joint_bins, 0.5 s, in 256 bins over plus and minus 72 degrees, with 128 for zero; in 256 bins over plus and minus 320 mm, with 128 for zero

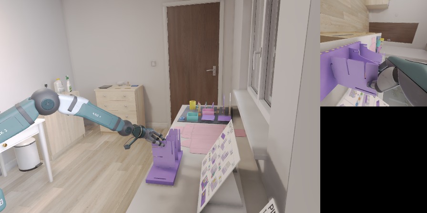R joints 42 57 71 -10 -62, 641 -553 163, 7 -78 -63, 100 5 6, 0, tips 15 40 124, 22 53 125, 3 53 126. Torso joints 649. Base. Camera -390 -777 669, 94 21 -28, 20 -98 -5

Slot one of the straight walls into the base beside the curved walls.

129 130 126 127 130 0 128 128 128 128 128 128 128 128 128 128 128 128 128
